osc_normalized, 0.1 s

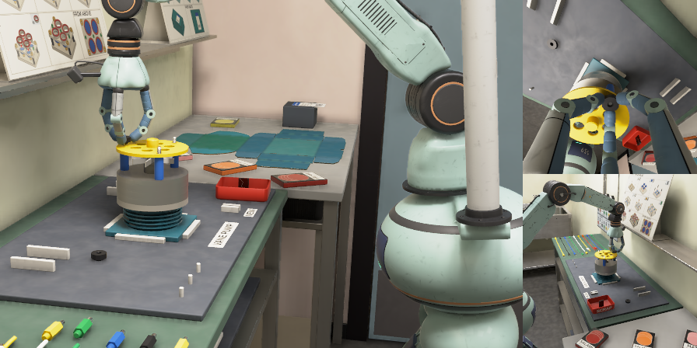R 562 143 191, 1 0 -100, 9 -100 0, 20, tips 0 -17 146, 17 10 146, -15 9 145. Base. Camera 67 1431 465, 17 -95 -24, -98 -18 3

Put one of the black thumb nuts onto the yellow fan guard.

[0.000, 0.000, 0.000, 0.000, 0.000, 0.000, 0.92, 0.000, -0.037, 0.018, 0.037, 0.030, 0.029, -0.032, 0.022, 0.023, 0.000, 0.000, 0.000]
